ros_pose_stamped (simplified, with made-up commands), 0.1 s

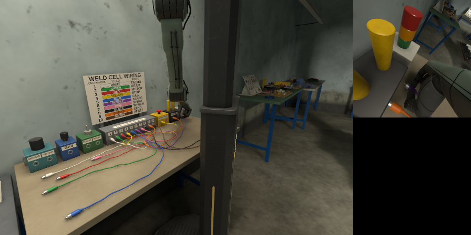R 264 -575 29, 22 23 -95, -40 -87 -30, 2, tips 25 41 128, 25 69 130, 8 54 76, -13 52 67. Base. Camera -198 664 458, 36 -88 -30, -93 -37 -3
pose: {position: {x: 0.2639, y: -0.5751, z: 0.0287}, orientation: {x: -0.963, y: 0.217, z: -0.082, w: 0.138}}
gripper: {position: 0.0020}
thumb: {thumb_x: 0.0252, thumb_y: 0.0406, thumb_z: 0.1283}
index: {index_x: 0.0245, index_y: 0.0691, index_z: 0.1304}
middle: {middle_x: 0.0081, middle_y: 0.0542, middle_z: 0.0757}
ring: {ring_x: -0.0134, ring_y: 0.0521, ring_z: 0.0667}
base: {forward: 0.0000, left: 0.0000, turn_left: 0.000}

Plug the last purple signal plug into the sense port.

pose: {position: {x: 0.2708, y: -0.5787, z: 0.0304}, orientation: {x: -0.975, y: 0.143, z: -0.097, w: 0.141}}
gripper: {position: 0.0000}
thumb: {thumb_x: 0.0252, thumb_y: 0.0486, thumb_z: 0.1247}
index: {index_x: 0.0260, index_y: 0.0611, index_z: 0.1264}
middle: {middle_x: 0.0081, middle_y: 0.0540, middle_z: 0.0749}
ring: {ring_x: -0.0134, ring_y: 0.0521, ring_z: 0.0676}
